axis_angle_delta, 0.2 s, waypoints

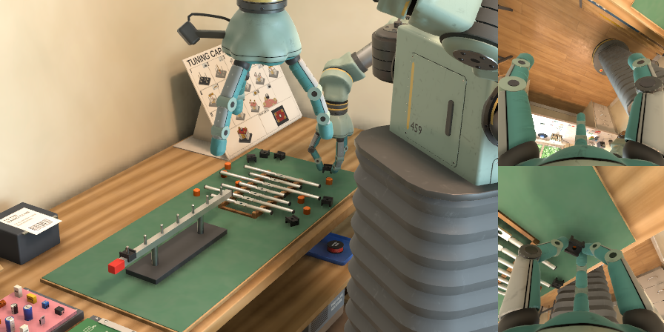R -38 -600 52, 0 0 -100, -81 59 0, 16, tips 0 -30 148, 8 5 147, -7 5 147. L 524 227 535, 0 0 -100, 0 -100 0, 142, tips 0 82 147, 71 -41 147, -71 -41 147. Base. Camera 911 1122 906, -35 -85 -40, -92 38 1

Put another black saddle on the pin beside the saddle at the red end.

right position: 11.1 5.7 2.7; rotation: 0.42 -0.12 0.90 0.4; gripper: 0.1; thumb: 0.0 1.2 -0.4; index: -0.4 -0.7 -0.3; middle: 0.3 -0.8 -0.4
left position: 0.0 0.0 0.0; rotation: -0.85 -0.39 0.36 0.1
base: 0.1 0.0 0.0
